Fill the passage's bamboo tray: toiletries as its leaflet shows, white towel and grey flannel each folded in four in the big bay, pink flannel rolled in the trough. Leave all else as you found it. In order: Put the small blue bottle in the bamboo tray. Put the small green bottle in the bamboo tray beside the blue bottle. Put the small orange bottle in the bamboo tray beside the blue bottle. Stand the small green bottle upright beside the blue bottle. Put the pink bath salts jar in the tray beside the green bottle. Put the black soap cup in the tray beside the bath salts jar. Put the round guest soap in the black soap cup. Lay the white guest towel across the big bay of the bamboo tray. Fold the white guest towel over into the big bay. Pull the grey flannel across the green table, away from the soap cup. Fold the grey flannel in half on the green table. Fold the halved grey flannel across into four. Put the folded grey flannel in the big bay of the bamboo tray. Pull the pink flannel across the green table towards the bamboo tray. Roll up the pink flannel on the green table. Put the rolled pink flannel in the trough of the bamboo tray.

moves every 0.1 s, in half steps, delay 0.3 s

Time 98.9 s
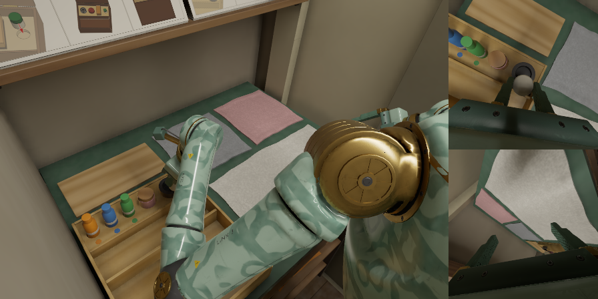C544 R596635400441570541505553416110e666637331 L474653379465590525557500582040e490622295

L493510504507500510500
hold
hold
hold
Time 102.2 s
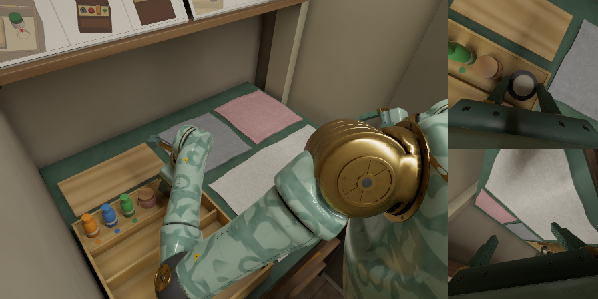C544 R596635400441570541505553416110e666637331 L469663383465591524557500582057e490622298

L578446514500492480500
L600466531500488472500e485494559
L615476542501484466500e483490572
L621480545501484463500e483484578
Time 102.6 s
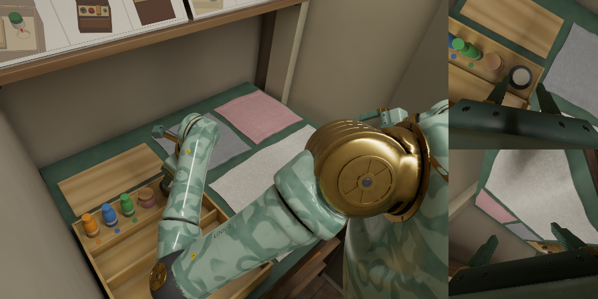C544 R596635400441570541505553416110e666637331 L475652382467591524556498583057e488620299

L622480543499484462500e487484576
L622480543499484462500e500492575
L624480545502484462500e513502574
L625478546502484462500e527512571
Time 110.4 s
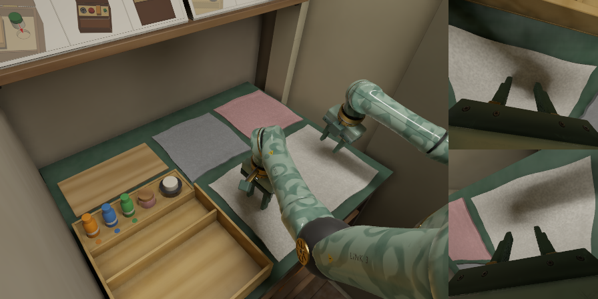C544 R591658423492598518559519422045e647610363 L531670374500600499436500577046e545604305

R503540500490500493500
hold
R500500497501500499500
hold
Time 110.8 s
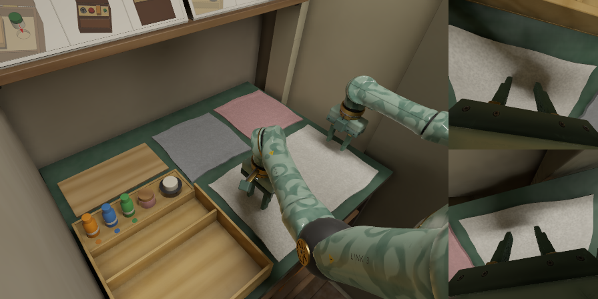C544 R600668432499600501564502423045e645603375 L531670374500600500436500577046e545604304

hold
hold
hold
hold
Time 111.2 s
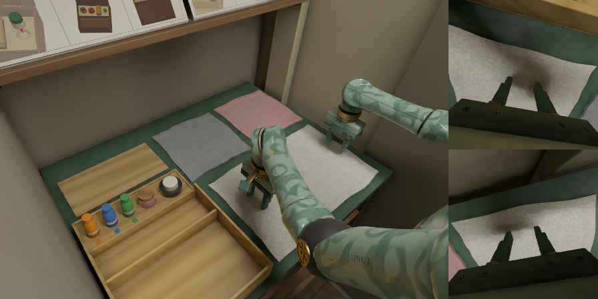C544 R600670432500600500564500423045e644602375 L531670374500600500436500577046e545604304

hold
R499498499
hold
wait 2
R499508499 L499508499
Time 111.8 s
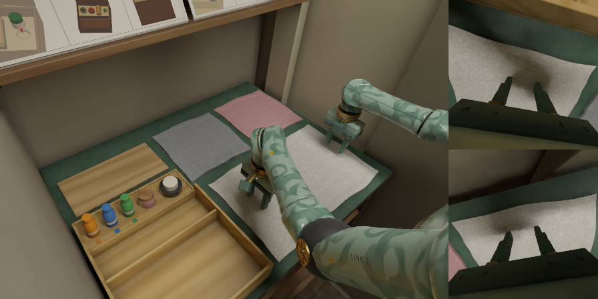C544 R600670432500600500564500423045e644603375 L531670374500600500436500577046e545604304

R494524497 L494522494
R492526497 L492526494
R494516497 L494516497
R499508499 L499506499
R501506499 L501504499
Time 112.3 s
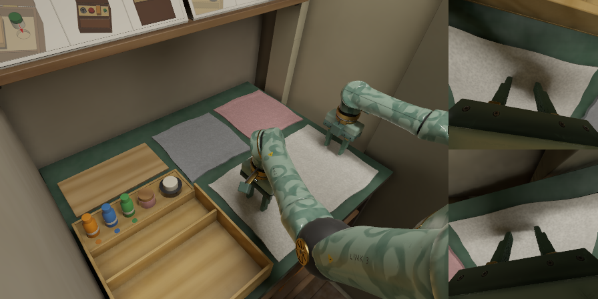C544 R600672431500600500564500423045e643602376 L530672374500600500436500577046e544604304

R501508499
L500504500
R501506499
hold
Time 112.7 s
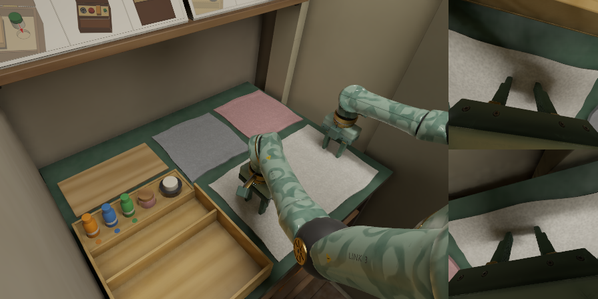C544 R599675431500600500564500423045e642602376 L530675374500600500436500577046e543604305

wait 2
R501506499500500500490 L500506500500500500490
R501506499500500500490 L500506500500500500490
R501508499500500500490 L500506497500500500490
R501508499500500500490 L500506497500500500490
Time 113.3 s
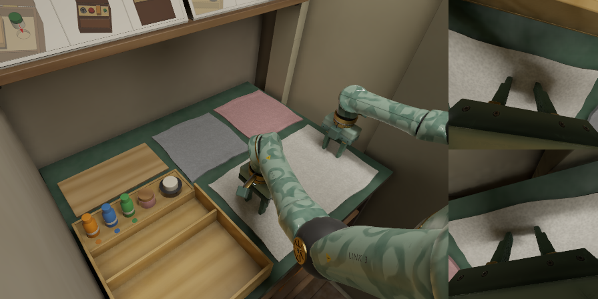C544 R599675431500600500564500423045e642602376 L530675374500600500436500577046e543603305

R501506499500500500490 L500506497500500500490
R501506499499500499490 L500506497500500500490
R500508500499500499490 L499506499500500500491
R500508500500500500491 L499506499500500500491
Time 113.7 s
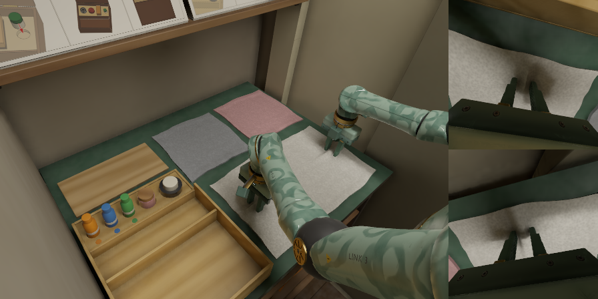C544 R599675431500600501564501423026e642602376 L530675374500600500436500577027e543604305

R501506499500500500492
R501506499500500500495
R501508499500500500495
hold
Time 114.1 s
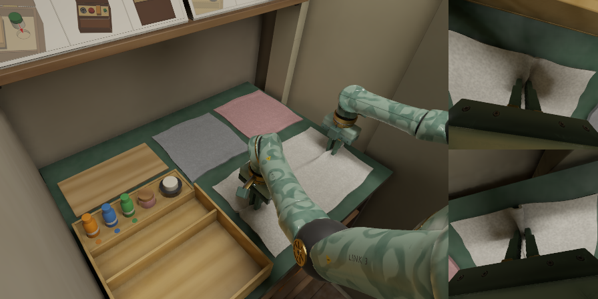C544 R599675431500600500564500423010e642601376 L530675374500600501436499577008e543604304

hold
R494470497508500509500 L493470498510500507500
R486432497518500516500 L486432497522500515500
R483408497525500520500 L483410494531500518495
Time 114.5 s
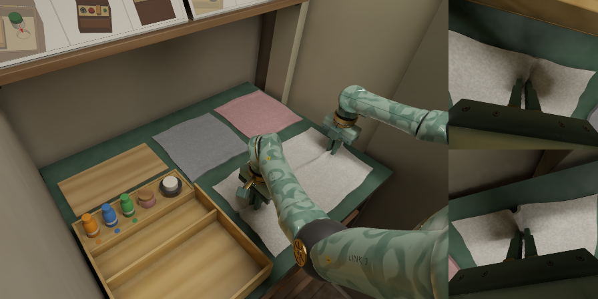C544 R599675431500600501564501423007e642602376 L530675374500600501436499577008e543604304

R482406493525500520500 L480408491531500518500
R475410491524498522500 L472410491531500518500
R462412489524498522490 L463412488529500516500
R447416479522498523500 L448416478524500516500
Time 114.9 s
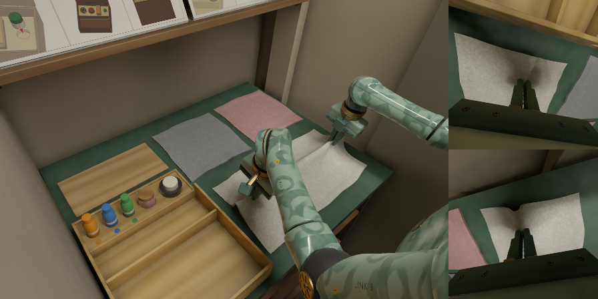C544 R596661431489598514563518425005e649607370 L527661373490598517437481575004e545610294

R434418469519498523500 L434418466517500514500
R424424465518496524500e475510474 L424424462515500513500
R419430462517496523500 L420430460515500513500
R414436458518496522500 L414436458514498514500
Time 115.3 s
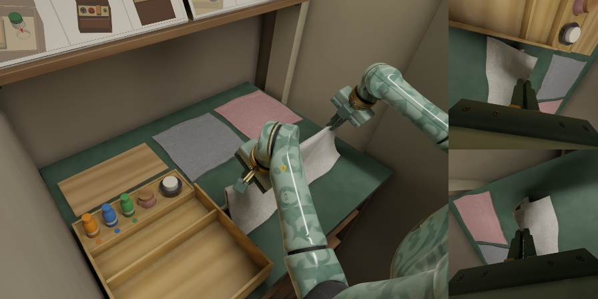C544 R587643427473592529560539430004e653610364 L518643370480591535441460570004e544613284

R413440456518496522500 L415442455513498513500
R412454455512496519500 L415454452505496514500
R412466452504496513500 L412466449495492515500
R415482449498498507500 L412482449487488515500
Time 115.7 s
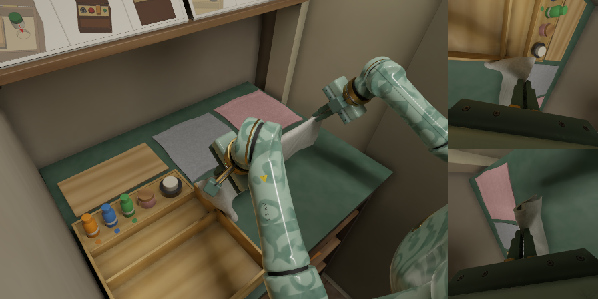C544 R569628419459582539554556437004e647612359 L501628361471585544445448565004e536613276

R415494446494498503500 L412494446481484515500
R415502446493496501500 L415500443480482517500
R415504443493496501500 L416504442480484517500
R415504443493496501500 L415504443480484517500
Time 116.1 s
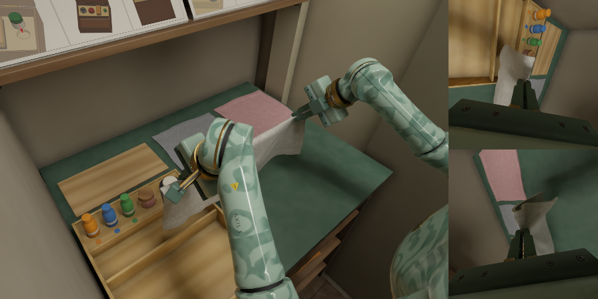C544 R551623408452578539551562440004e637611356 L482623350460584538446445564004e527611270

R418508443492496500500e449474502 L419508445479484515500
R434526452490496496500e460476508 L436524454476486509500
R454546461487498493500e474480514 L461544465476490504500
R478562466485498490500e487488515 L489558474476494498500
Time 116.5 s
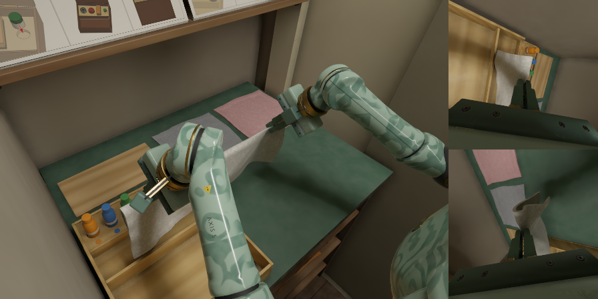C544 R532624397451580534552558438004e623607353 L464623338447583520444449566004e520608267

R501564466483500488500e499498504 L512564475476496493500
R522556454485500490500e513510490 L533554462480498488500
R536544440485500490500e524518488 L548542448485498490500
R544538433486500488500e529522481 L553536440486498488500
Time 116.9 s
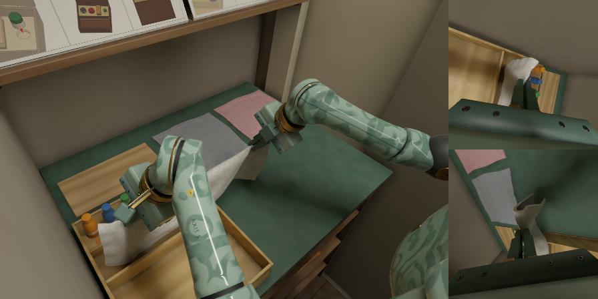C544 R524634388456586526557549434004e617602355 L457634331446584502441460570004e517606267

R545536431486500488500e527520482 L552536439486500488500
R541540433485500487500e526516486 L549540441485500487500
R538546436483500486500e519514482 L548546446485500487500
R536554440482500484500e513512482 L546552447485500487500
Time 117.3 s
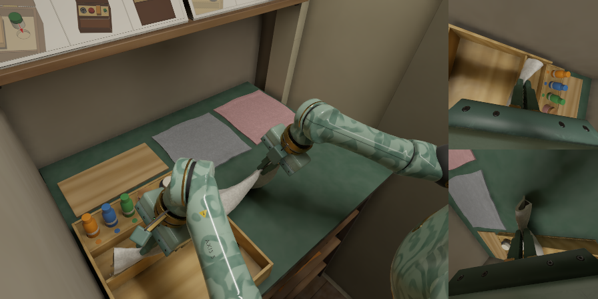C544 R530642378461590518559539430004e621606352 L465642322452587493438471573004e523609263

R532556441482500484500e511506495 L542554448485500487500
R528556448483500486500e504502499 L536552457486498486500
R521552455482500487500e497500494 L530548465489498486500
R516552459480500486500e491496506 L526546469492500486500
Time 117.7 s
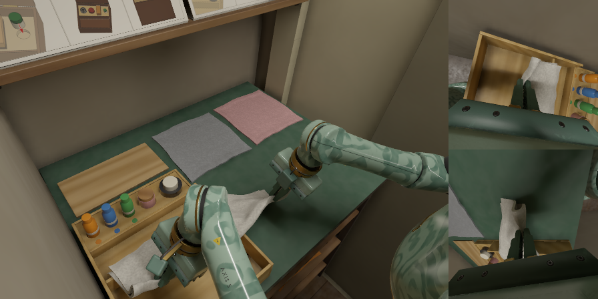C544 R539653362472596506563524426004e626609349 L477653309460590483436486576004e529612255

R513550462483500486500e487492510 L525544471493500484500
R512548466483500486500 L523544472495500483500
R510546468483500488500e482492501 L522540476496500484500
R509528480490500493500e489494505 L513526485496500490500
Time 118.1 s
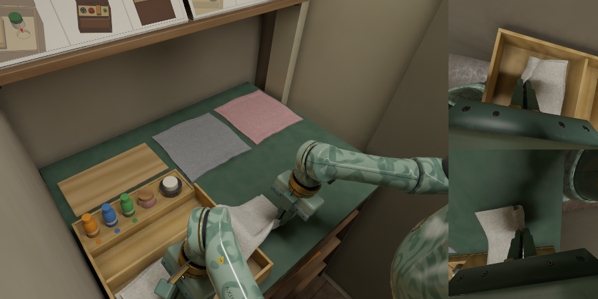C544 R543665353482598495564508424004e626609349 L483663301470592476435498576004e533612251

R504508493e496498504
R503502497
hold
R501502499499500499500
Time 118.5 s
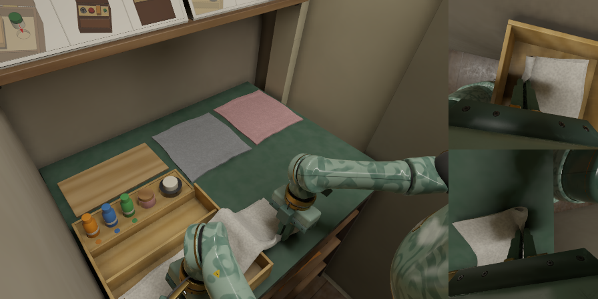C544 R545672348488598487565497424005e623607349 L486670297478594473435506576004e533612249

hold
hold
L500500497
hold
hold
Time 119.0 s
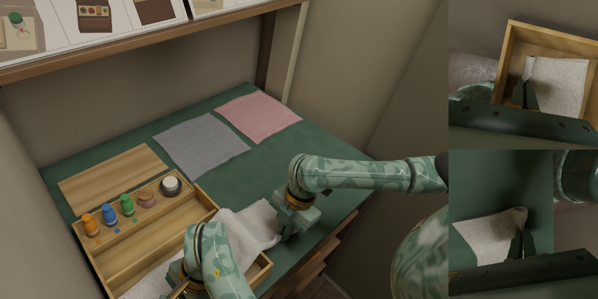C544 R545672348489598486565497424005e623607350 L486670297478594473435506576004e533612249

hold
R500500500500500500500
hold
hold
R501500499
R500500500500500500500
R500500500
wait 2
R501500499500500500517 L500502500500500500518
hold
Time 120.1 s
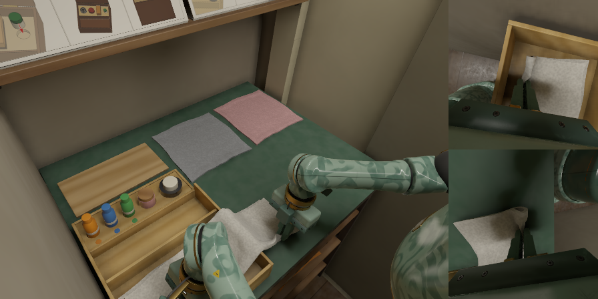C544 R545672348488598487565498424004e623607350 L486670297478594473435506576004e533612249

hold
hold
R499492501497500500500 L500492500
R499468501496500501500 L499468501501502510500
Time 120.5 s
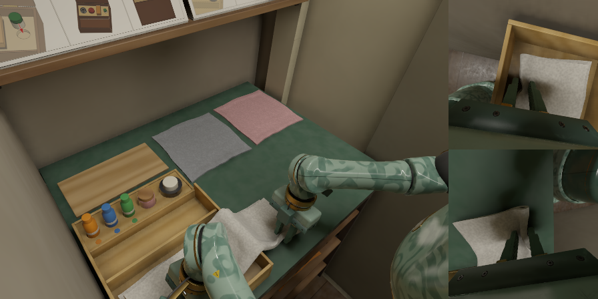C544 R545672348488598487565498424021e623607350 L486671297478594473435506576022e533612249

R500448511499496504500 L501444510501504516500
R506446541507484502500 L512434530503514514500
R511456575516472499500 L523436553501528507500
R517474604523462495500 L535446577501542499500
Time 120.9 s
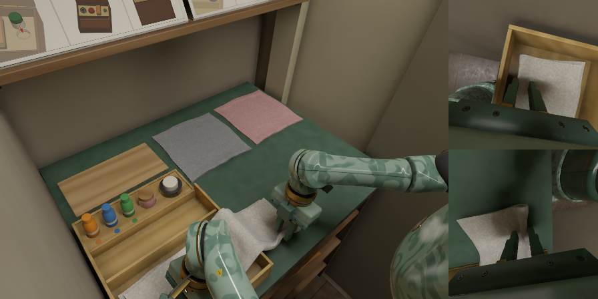C544 R544668348487598485565497424021e623607350 L486666297474593474435503576022e534612248

R522486621526454492500 L544454591502548493500
R525490629527452491500 L551458596502552490500
R523490631528452492500 L551456596502552487500
R523490628530452493500 L554458596502552487500
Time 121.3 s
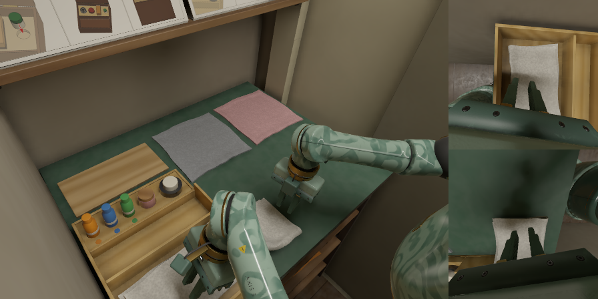C544 R547660365491599495580504440021e624605358 L491654310466592483454500589022e536613252

R523488628530452493500 L555462594503554489500
R522488629528452492500 L561472592502556487500
R520488628528452492500 L566486586502554484500
R519488626530452493500 L575506578499554482500
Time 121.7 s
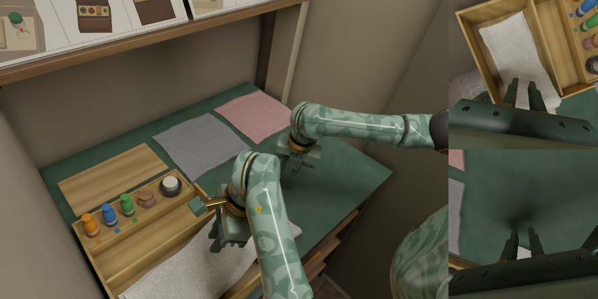C544 R552659393495599513596508474021e626599371 L503645330470595496492501600022e536614264

R519488626530452493500 L581522569498554480500
R519488626530450493500 L582534559498554480500
R518488616527456493500 L583542554498552480500
R510490568516474496500 L583546551496550479500
